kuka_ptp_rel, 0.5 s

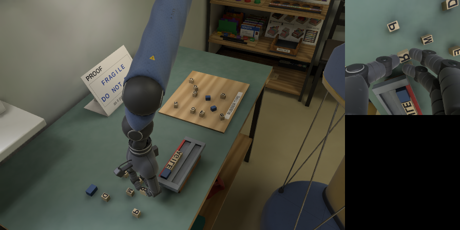R joints 101 5 -119 82 -64 13 -132, 826 92 71, 3 -1 -100, 49 -87 2, 9, tips 0 -16 176, 15 20 178, -15 11 175. Torso joints 665. Camera 782 595 797, -7 -75 -66, -99 14 -4

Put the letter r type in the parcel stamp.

PTP_REL {A1 3.21, A2 9.84, A3 2.32, A4 12.76, A5 -0.28, A6 2.03, A7 3.31}
GRIP(0.0)
SET_torso({t1 1.2})
